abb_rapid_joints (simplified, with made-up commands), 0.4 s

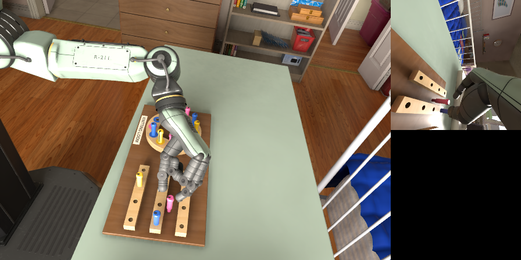R joints -4 3 91 -53 -74 18, 548 -154 90, -23 -65 -73, 92 -38 5, 10, tips 19 36 149, 21 77 150, 8 53 89, -13 48 80. Torso joints 746. Camera 573 -467 582, 0 71 -70, 98 13 13
MoveAbsJ [-4.1,3.1,91.2,-53.4,-74.1,18.2], v10, fine, tool0;
g_MoveTo 10.5;
Set_thumb [19.3,35.5,148.6];
Set_index [21.0,77.3,149.7];
Set_middle [7.8,52.8,89.3];
Set_ring [-13.4,48.1,79.8];
Set_torso [745.7];

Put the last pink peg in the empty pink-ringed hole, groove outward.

MoveAbsJ [-4.2,2.7,90.6,-55.0,-72.6,18.5], v20, fine, tool0;
g_MoveTo 10.0;
Set_thumb [19.0,35.3,148.6];
Set_index [20.5,77.5,149.6];
Set_middle [7.7,52.7,89.7];
Set_ring [-13.4,48.1,79.9];
